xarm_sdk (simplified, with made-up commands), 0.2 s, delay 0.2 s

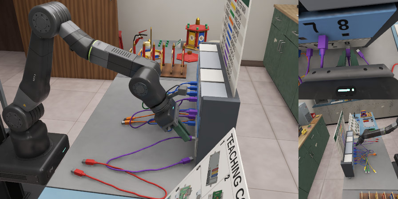R 715 -134 68, 61 0 -79, 0 -100 0, 13. Base. Camera 699 -855 591, -13 87 -48, 99 14 0
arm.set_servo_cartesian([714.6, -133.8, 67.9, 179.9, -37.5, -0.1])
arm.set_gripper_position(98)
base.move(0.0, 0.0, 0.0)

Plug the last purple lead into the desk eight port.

arm.set_servo_cartesian([724.6, -133.8, 69.0, 180.0, -37.6, -0.1])
arm.set_gripper_position(0)
base.move(0.2, 0.0, 0.0)
